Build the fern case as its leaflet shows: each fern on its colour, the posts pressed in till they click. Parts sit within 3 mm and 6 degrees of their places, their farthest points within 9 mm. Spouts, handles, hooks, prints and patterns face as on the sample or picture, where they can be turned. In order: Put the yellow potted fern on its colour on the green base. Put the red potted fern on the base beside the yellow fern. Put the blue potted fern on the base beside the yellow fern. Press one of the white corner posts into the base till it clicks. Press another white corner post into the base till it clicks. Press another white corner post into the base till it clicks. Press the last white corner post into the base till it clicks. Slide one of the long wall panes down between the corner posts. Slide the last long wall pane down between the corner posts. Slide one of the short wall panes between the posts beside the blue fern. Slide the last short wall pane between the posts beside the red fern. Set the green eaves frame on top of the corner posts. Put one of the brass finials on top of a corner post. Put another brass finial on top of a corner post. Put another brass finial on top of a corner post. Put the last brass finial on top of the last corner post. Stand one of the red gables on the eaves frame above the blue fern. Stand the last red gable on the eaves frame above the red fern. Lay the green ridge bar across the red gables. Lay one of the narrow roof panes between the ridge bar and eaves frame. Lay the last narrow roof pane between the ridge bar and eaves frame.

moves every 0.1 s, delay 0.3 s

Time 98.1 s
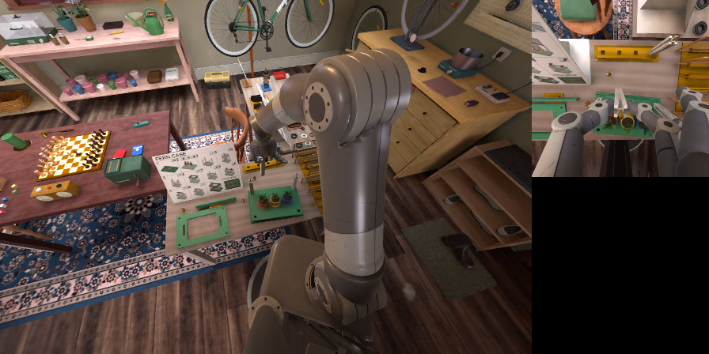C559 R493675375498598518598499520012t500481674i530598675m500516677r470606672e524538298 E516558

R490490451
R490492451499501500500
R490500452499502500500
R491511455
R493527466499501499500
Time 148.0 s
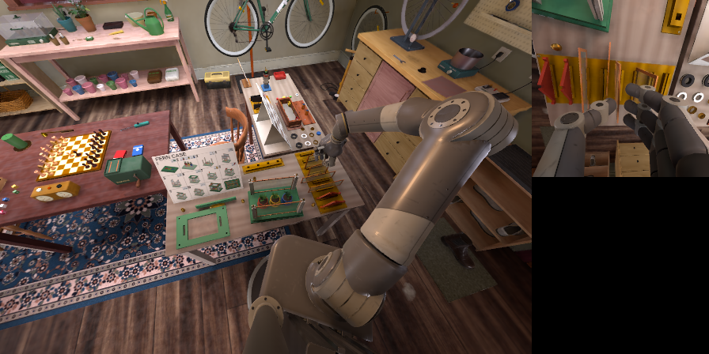C559 R574694392497599510472490595012t500481676i530517678m500517678r470517678e589562310 E516558

R499506499501499500500
R499513499
R499518499
R500520500
R500518500
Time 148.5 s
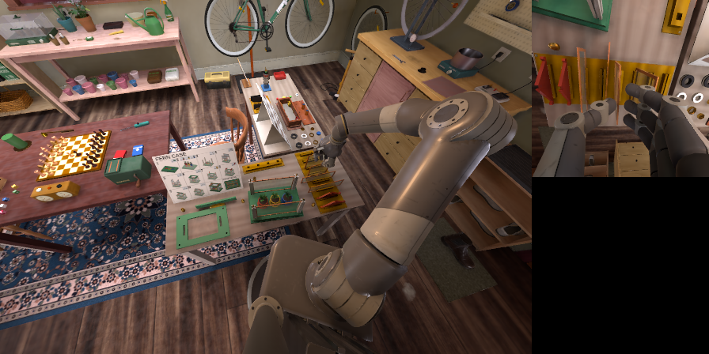C559 R574696391497599511471489595012t500481676i530517678m500517678r470517678e589562311 E516558

R500513500t500504500i500496500m500496500r500495500
R500507499t500505500i500495500
R500502500t500505500i500495500m500495500r500494500
R500500500t500505500i500495500m500495500r500494500
Rt500505500i500495500m500495500r500494500
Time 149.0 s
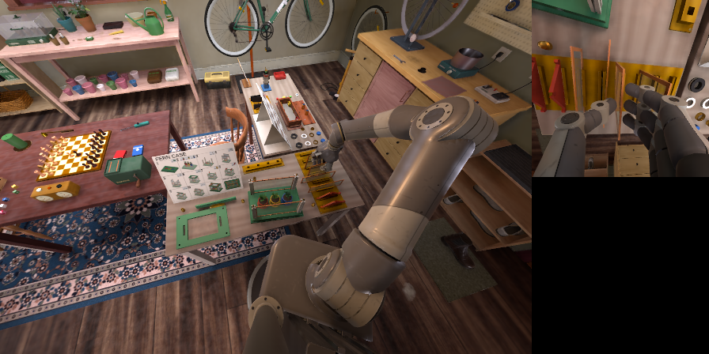C559 R574705391497599511471489595009t500483676i530515678m500515678r470515678e590567314 E516558

Rt500501500i500495500m500495500r500499500
Rt500508496i500496498m500497498r500496497
Rt500517492i500493496m500494497r500492496
Rt500523488i500490495m500491495r500488495
R500498500i500490495
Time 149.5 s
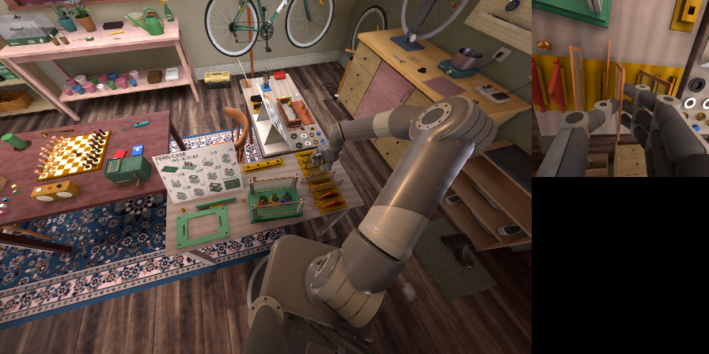C559 R574705391497599511471489595000t500486677i530510679m500509679r470509679e590567315 E516558

R500491500i500489495m500489495r500487495
R500483500
R500474500
R500467499
R499457500
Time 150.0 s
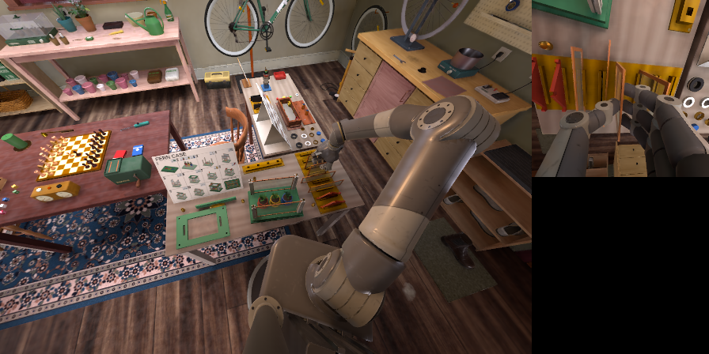C559 R574703391497599511471488595000t500488675i530509678m500509677r470508678e589566314 E516558

R500450499500498500500
R498447497500489500500e499479476
R496449494499479500500e503483476
R489454487499473500500e501483475
R481460479499471500500e498481473
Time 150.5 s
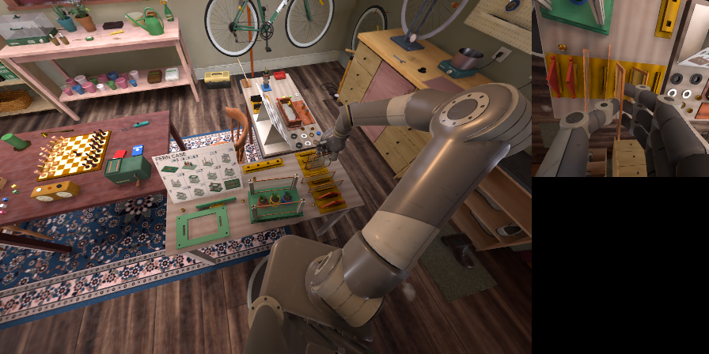C559 R574680391497599512468488594000t500488675i530509678m500509677r470508678e587555305 E516558

R474470470499470500500e497481473
R470480464499469500500e496483474
R468489462499469500500e495485476
R466493461499470500500e495487478
R465495460499470500500
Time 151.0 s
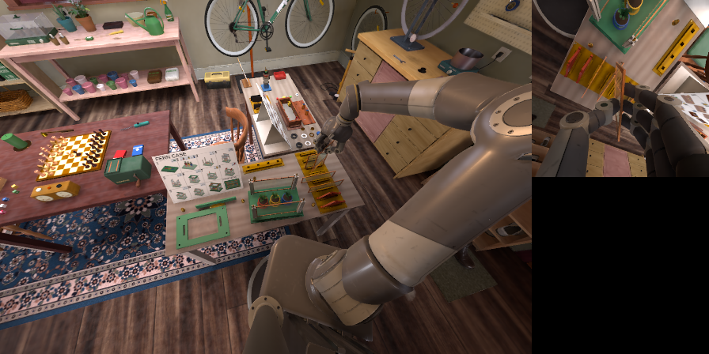C559 R564659380492599508425489565000t500488675i530509678m500509677r470508678e586544290 E516558

R466496460499470500500
R468497463499471501500
R471500467499473501500
R481508478499480501500
R491513490499487500500
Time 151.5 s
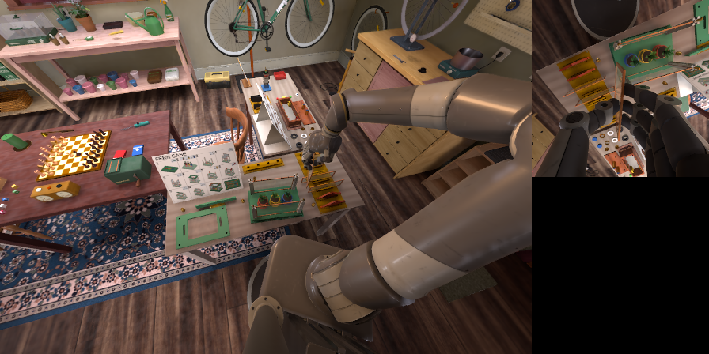C559 R546655358490599503401490514000t500488675i530509678m500509677r470508678e582536278 E516558

R497509498499493500500
R499503500
hold
hold
hold
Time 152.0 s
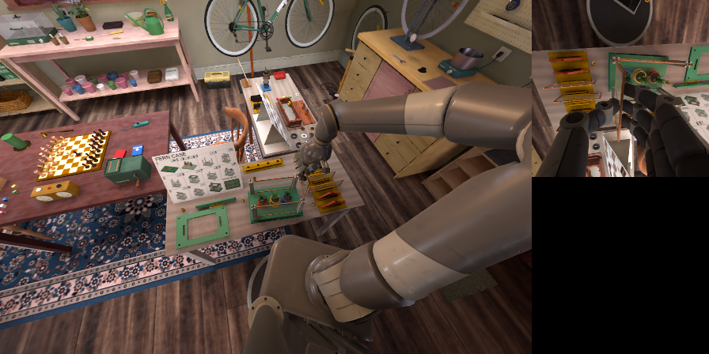C559 R538659350490599499402490486000t500488675i530509678m500509677r470508678e583536276 E516558

hold
R500500500
R500503501500500501500
R501507503499500501500
R501510504
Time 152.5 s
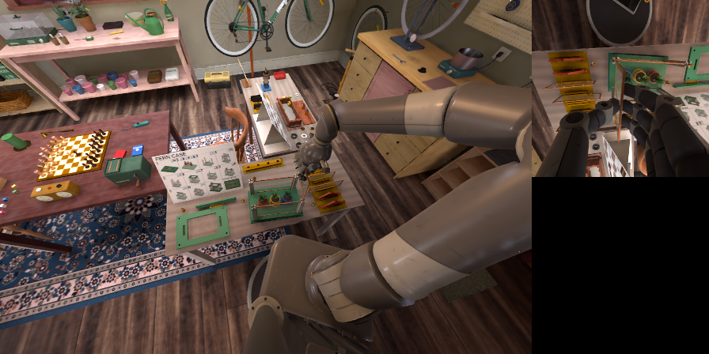C559 R538659350490599499402490486000t500488675i530509678m500509677r470508678e583536277 E516558

R500511503498499500500
R500509501
R500506501
R500503501
R500501501
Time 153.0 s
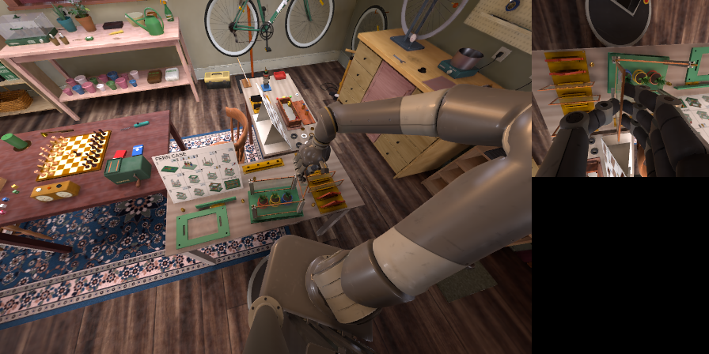C559 R539663351489599496402488486000t500488675i530509678m500509677r470508678e585539281 E516558

R500501501501500501500
R500503499502500501500
R501504497502500500500
R500506497502500500500
R500505498
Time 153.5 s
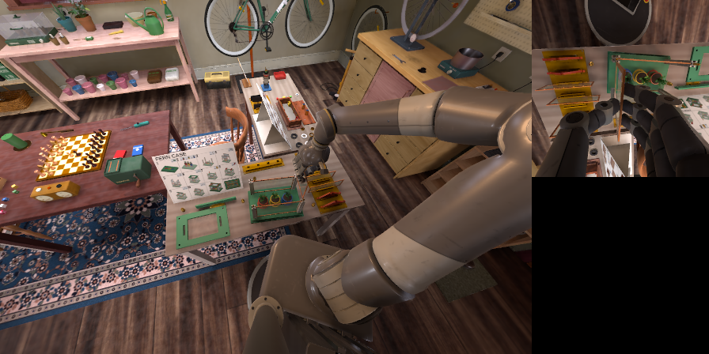C559 R539665352488599497402488486000t500488675i530509678m500509677r470508678e586540283 E516558

hold
R500500499
hold
hold
R500508500
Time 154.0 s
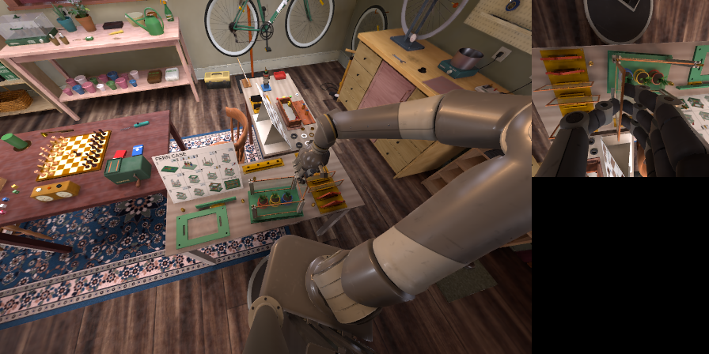C559 R539667351488599499402488485000t500488675i530509678m500509677r470508678e586540282 E516558

R500516500
R500524500
R500528500
R500530500e506514520
R500530500e506515520
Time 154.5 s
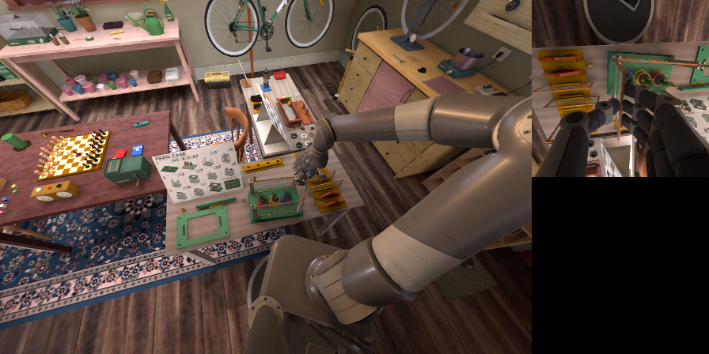C559 R538672351488599499402488485000t500488675i530509678m500509677r470508678e587541285 E516558

R500531500
R500530500
R500526500
R500522500
R500516500
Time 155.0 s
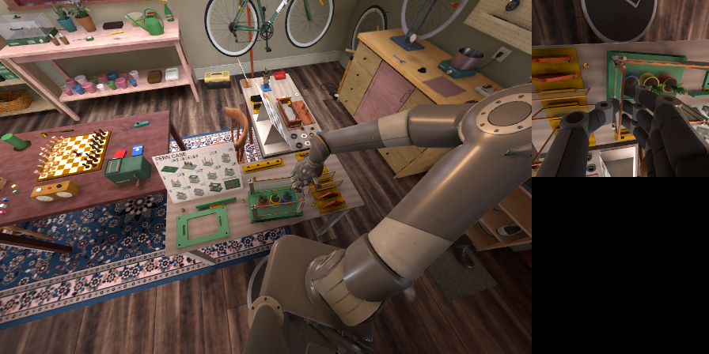C559 R538690351488599499402488485000t500488675i530509678m500509677r470508678e589550296 E516558

R500510500t500516493i500492497m500492497r500490496
R500505500t500506498i500497499m500497499r500497499
R500502500t500499500i500501500m500501500r500501500
Rt500498500i500502500m500502500r500502500
R500501500t500497500i500503500m500503500r500503500
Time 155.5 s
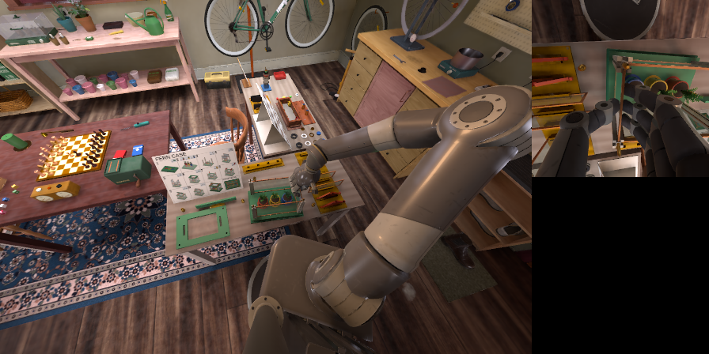C559 R538700351488599499402488485000t500488676i530510678m500509678r470509678e589555304 E516558

Rt500496500i500504500m500504500r500504500
Rt500493500i500506500m500506500r500508500
Rt500495500i500505500m500505500
Rm500504500
Ri500502500
R500499500
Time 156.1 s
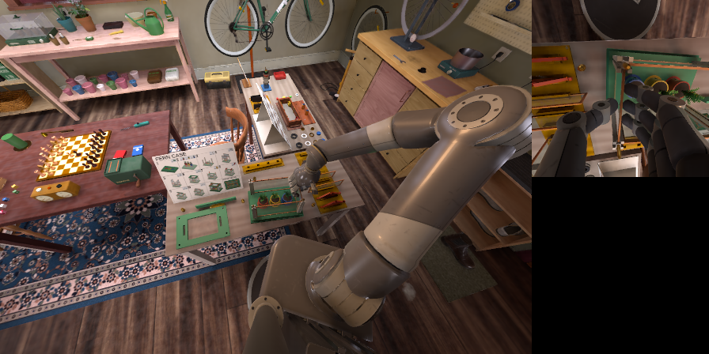C559 R538700351488599499402488485008t500483676i530515678m500514678r470514679e589555304 E516558

R500497500
R500491500500501500500
R501483500500504500500
R503471503500512500500
R506463509500519500500
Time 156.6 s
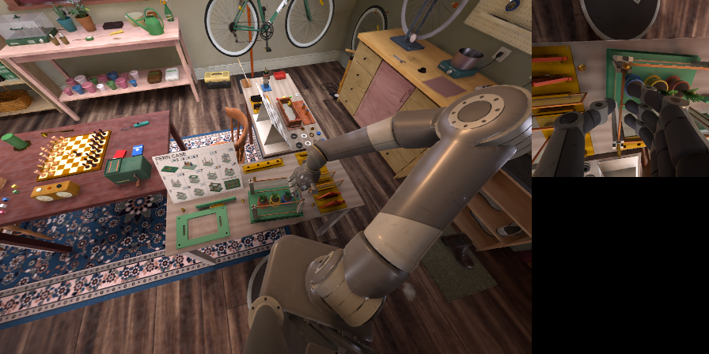C559 R538700351488599499402488485015t500480676i530518678m500518678r470519679e589555304 E516558

R512466520499523500500
R519474533499526500500t500501500r500498499
R524488542499527500500t500504499i500498500m500499500r500497499
R526501544499527500500t500501500i500499500m500501500r500499500e503514518
R526507545499526499500i500499500m500499500e503518522
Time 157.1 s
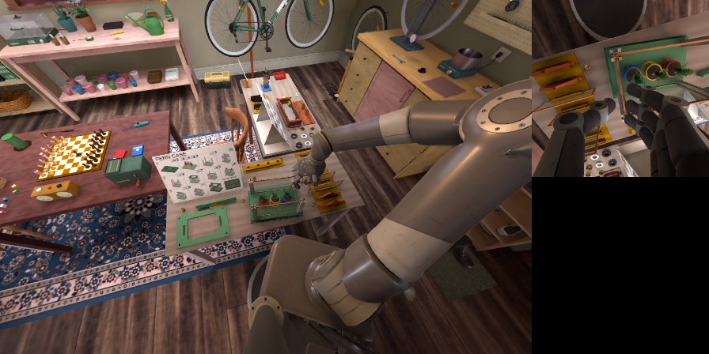C559 R542684356489599502401488511015t500480676i530519678m500518678r470519679e587546295 E516558

R527508545500526499500
R526509545500527499500
R526509545500527499500
R526509545500527499500
R526509544500526499500
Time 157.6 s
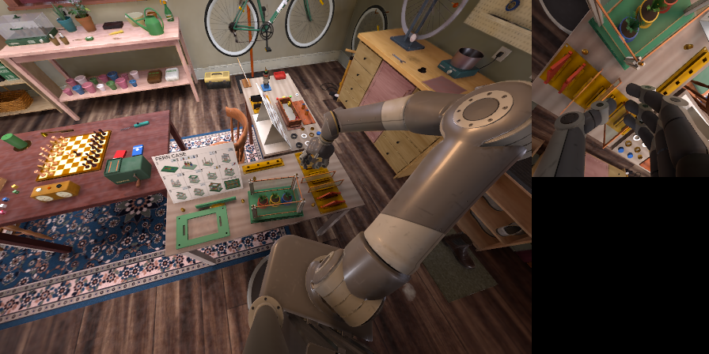C559 R555683379491599505420490559013t500481676i530517678m500518678r470517678e587553303 E516558

R524510541501525499500
R520512536501523499500
R513514523501517499500
R505515510501510499500
R501509502501505499500
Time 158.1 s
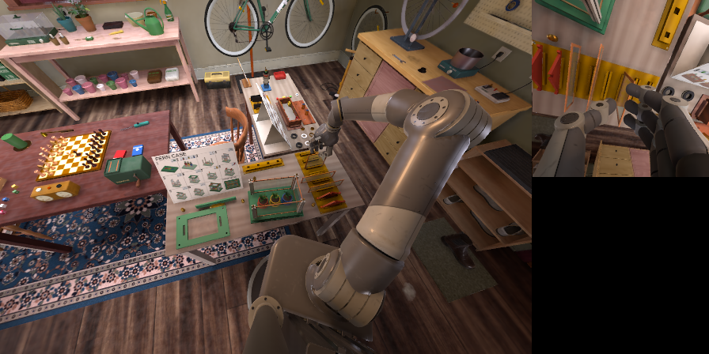C559 R570688404495600507458492591013t500481676i530517678m500517678r470517678e584565317 E516558

R500503500
hold
hold
hold
R500506499
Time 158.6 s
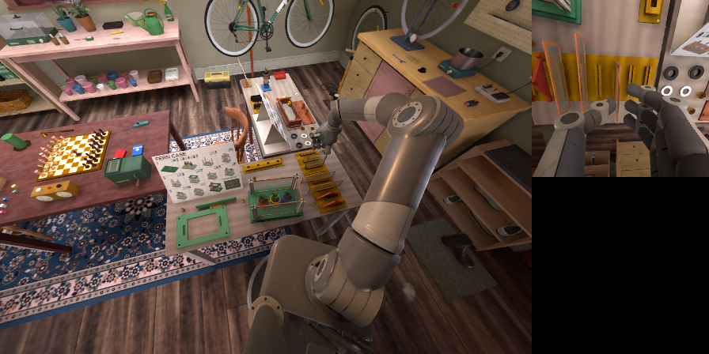C559 R573694410498600508476492597013t500481676i530517678m500517678r470517678e583571322 E516558

R500513499e505508503
R500518499
R501519500
R500517500
R500513500t500504500i500496500m500496500r500495500
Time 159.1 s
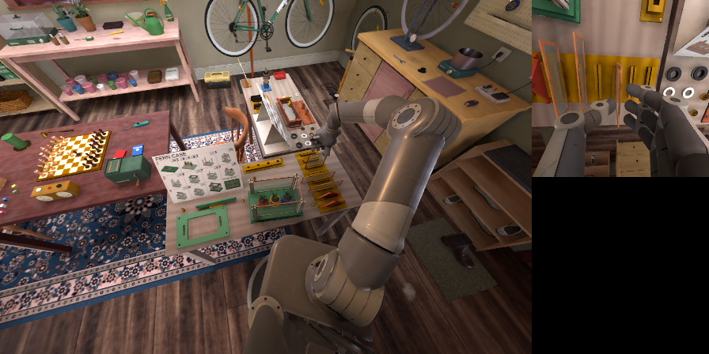C559 R573698410498600508476491597013t500481676i530517678m500517678r470517678e583573323 E516558

R500508499t500505500i500495500r500494500
Rt500505500i500495500m500495500r500494500
Rt500505500i500495500m500495500r500494500
Rt500505500i500495500m500495500r500494500
Rt500501500i500495500m500495500r500499499
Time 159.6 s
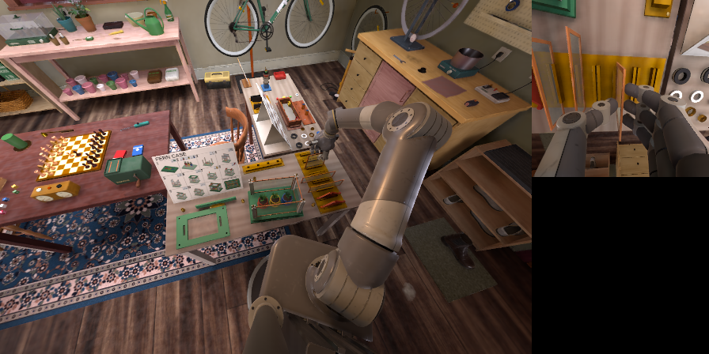C559 R573705410498600508476492597006t500485676i530514678m500514678r470513678e584577325 E516558

Rt500504498i500498499m500499499r500497498
Rt500513494i500494497m500495498r500493497
Rt500521489i500491495m500491495r500488495
R500498500t500523488i500489495m500490495r500487495
R500491500
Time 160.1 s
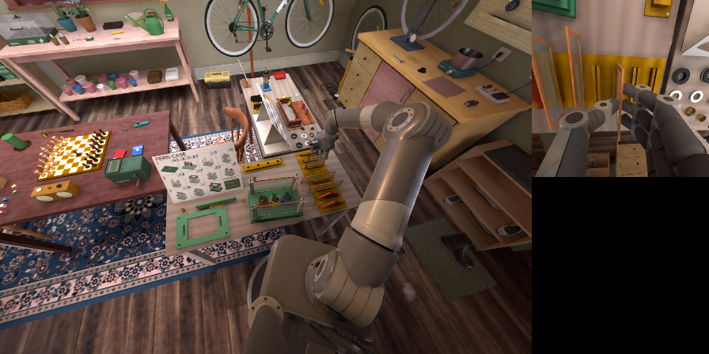C559 R573705410498600508476491597000t500487676i530510678m500510678r470510678e584577325 E516558

R500483500500499500500m500490496
R499475499500496500500
R497469498500493500500
R493461495500489500500
R486455490500486501500
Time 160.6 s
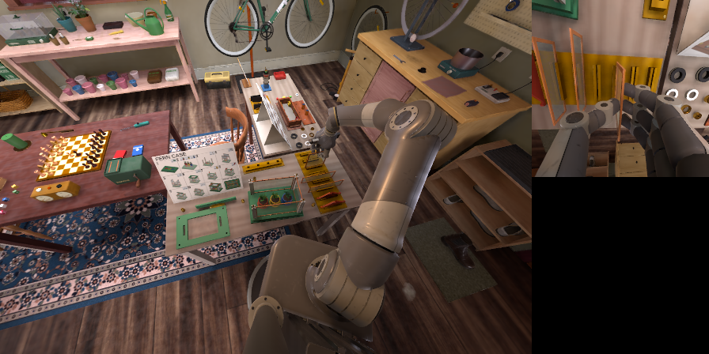C559 R573700410498600508474491596000t500488675i530509678m500509677r470509678e584575324 E516558

R479457484500484501500
R471463478499484500500
R465470475499484500500e494475480
R462475473500484500500
R461477472500484500500
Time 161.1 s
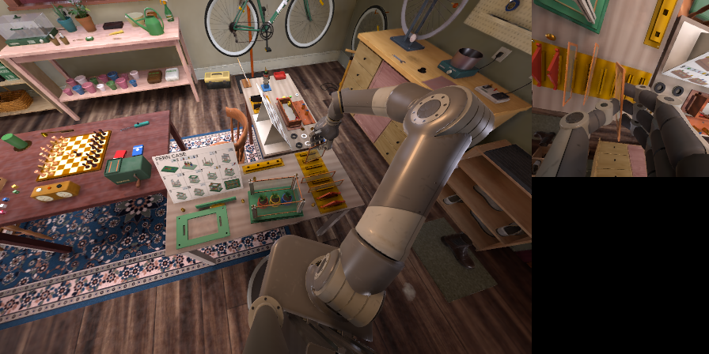C559 R566679404495600509452490587000t500488675i530509678m500509677r470509678e583562315 E516558

R461478472499484501500
R460479472499484501500
R460480471499484501500
R459482470499484501500
R459485470499484500500
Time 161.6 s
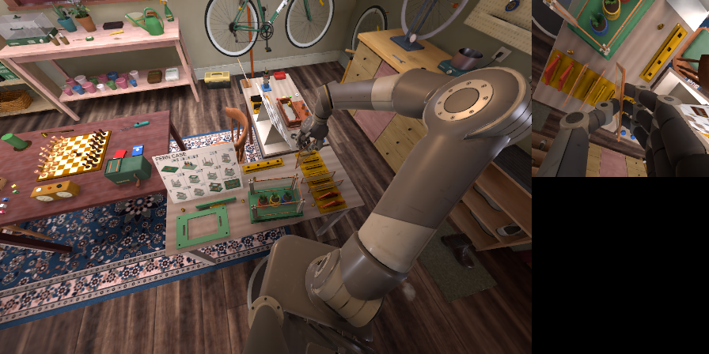C559 R545665389493599507427490568000t500488675i530509678m500509677r470509678e578548304 E516558

R458488471500484500500e491490488
R457490470500484501500e492492490
R458492469499484501500
R457494469499484501500
R457497470500484501500
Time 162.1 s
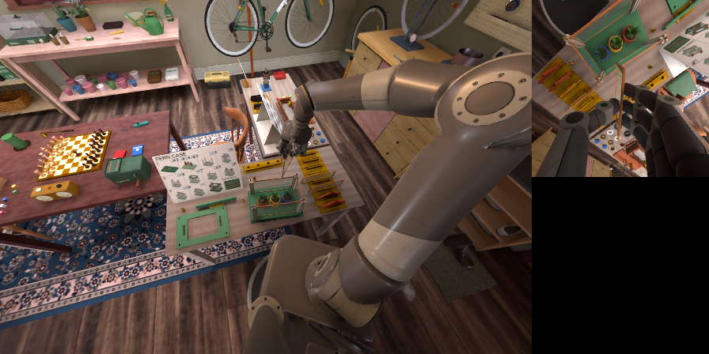C559 R522656373491599505410490543000t500488675i530509678m500509677r470509678e571539295 E516558

R457498470500484501500
R457499469499484500500
R458499470500484500500
R460501472500485501500
R465504475500486501500
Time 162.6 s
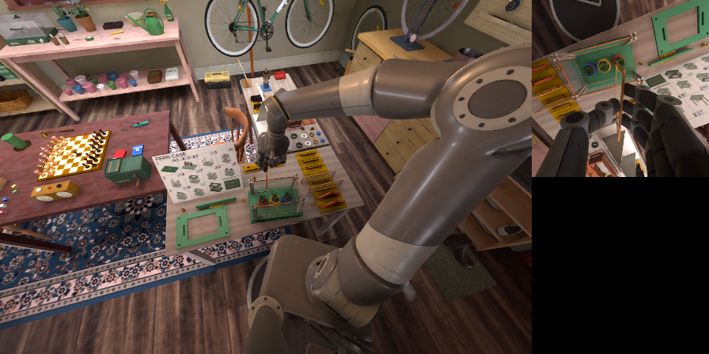C559 R498654356489599502401489513000t500488675i530509678m500509677r470509678e564536292 E516558

R478509484500490501500
R490512493499494501500
R498509498499497501500
hold
R500500500
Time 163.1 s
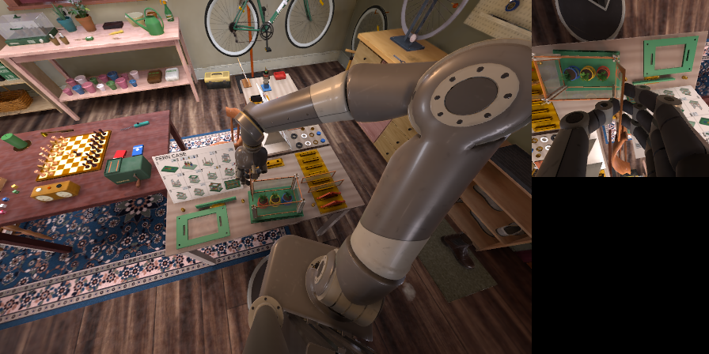C559 R480657343489599499401489489000t500488675i530509678m500509677r470509678e557536295 E516558

R500500500
hold
hold
hold
hold
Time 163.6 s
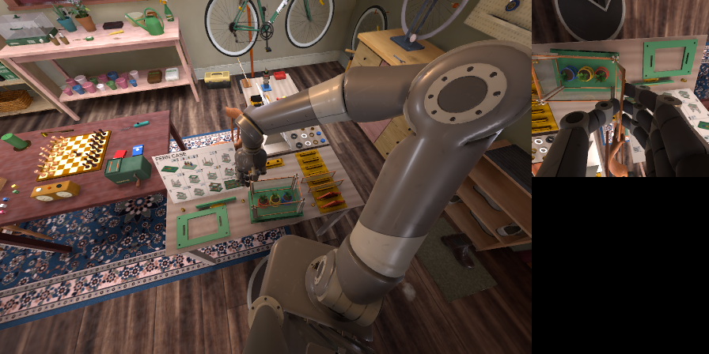C559 R480659343489599498401488487000t500488675i530509678m500509677r470509678e557537297 E516558

R500505501500499500500
R500510501499499499500
R500512501
R500511502499500500500
R500508501
R501505501
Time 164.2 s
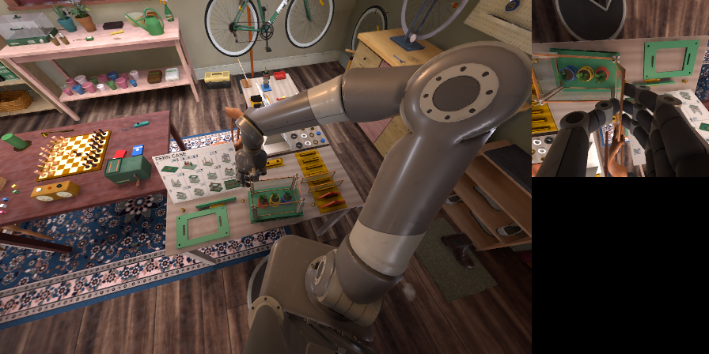C559 R480661343489599498402489486000t500488675i530509678m500509677r470509678e557539299 E516558

R500502501
hold
R500501499501499500500
R501503498502499500500
R501505497502500500500
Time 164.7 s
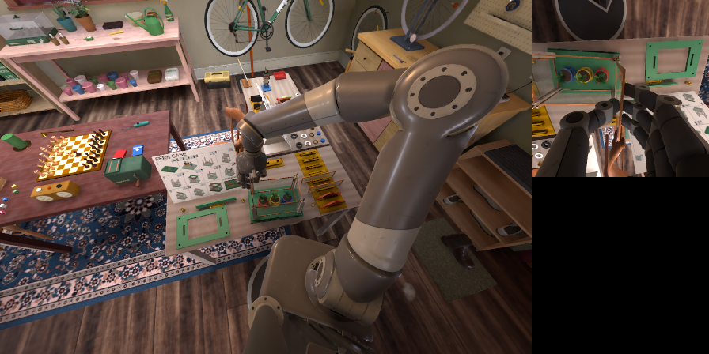C559 R480665344489599497402489486000t500488675i530509678m500509677r470509678e557541303 E516558

R500506497
R500504498501500501500
hold
hold
R500500500
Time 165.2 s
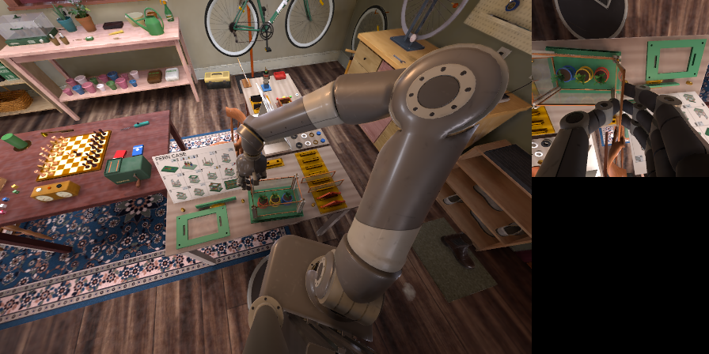C559 R480667343489599499402489486000t500488675i530509678m500509677r470509678e556540302 E516558

R500502500
R500508500e500505507
R501515500e499508511
R501523500e496510514
R500528500e493512517
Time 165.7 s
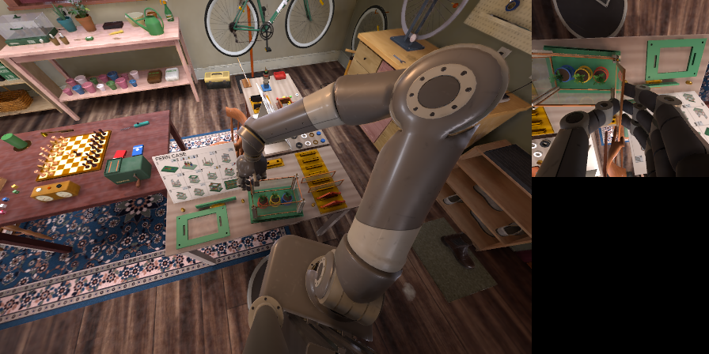C559 R480668343488599499402488485000t500488675i530509678m500509677r470509678e556540302 E516558

R500530500e491513517
R500530500e490513517
R500530499e490514517
R500530499e490514516
R500527500e490513513
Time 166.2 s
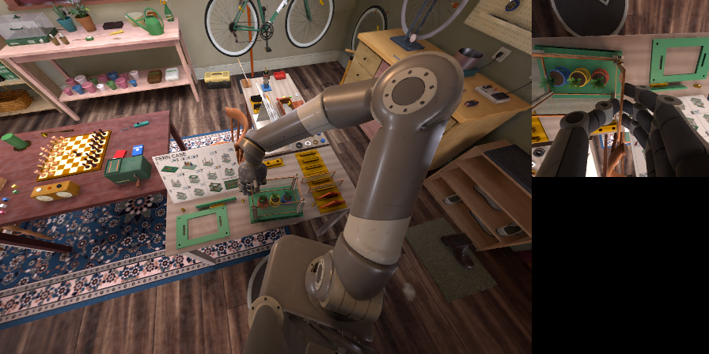C559 R480681343488599499402488486000t500488675i530509678m500509677r470509678e554546310 E516558

R501522500e491511511
R501515500e493508508
R500510500t500516492i500491496m500492497r500491496e495505505
R500505500t500506498i500497499m500497499r500497499e497503502
R500502500t500499500i500501500m500501500r500501500e499501501
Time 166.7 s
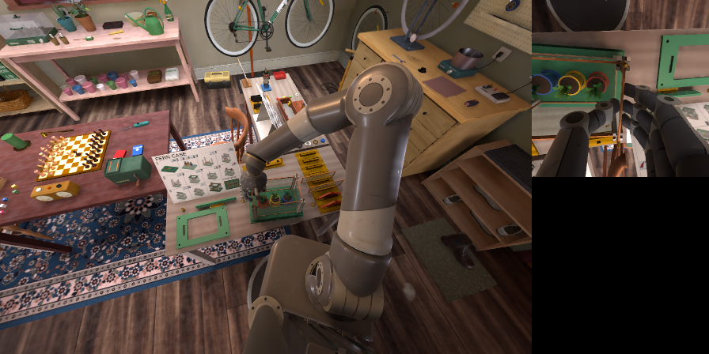C559 R480697343488599499402488486000t500488675i530509678m500509677r470509678e549554319 E516558

Rt500498500i500502500m500502500r500502500e499500500
R500501500t500497500i500503500m500503500r500503500
Rt500496500i500504500m500504500r500504500
Rt500493500i500506500m500507500r500508500
Rt500495500i500505500m500505500r500506500
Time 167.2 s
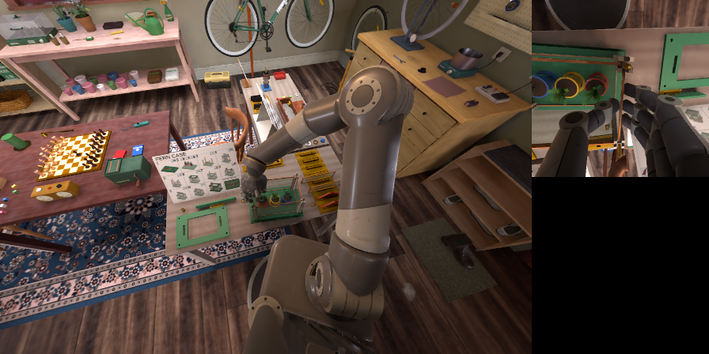C559 R480700343488599499402488486001t500486676i530511678m500511678r470511678e547555321 E516558

hold
Ri500502500
Rt500499500m500501500
R500499499
R500497499
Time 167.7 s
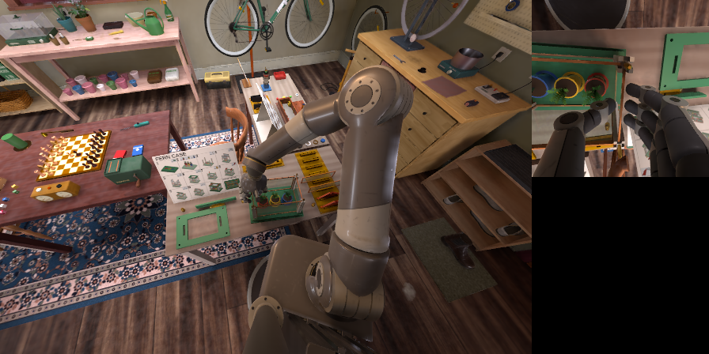C559 R480700343488599499402488485014t500480676i530517678m500517678r470518678e547555321 E516558

R500491500
R500483500
R498473499
R494468496500502499500
R479480489499512499500
